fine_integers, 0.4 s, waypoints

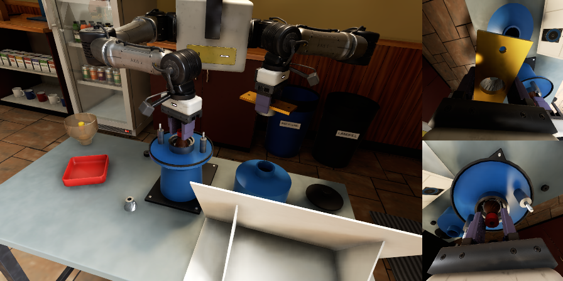R 591 -56 213, 0 0 -100, -55 -83 0, 32. L 510 179 274, 0 0 -100, 82 -58 0, 58. Camera 1156 25 552, -84 0 -54, -4 100 6
59099,-5573,21256,30071,-9053,-64,3212,51031,17897,27419,-27888,-14440,-33,5765

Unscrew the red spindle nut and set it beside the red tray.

59148,-5564,21385,23103,-21310,-49,3211,51083,17867,27668,-27901,-14438,-49,4687
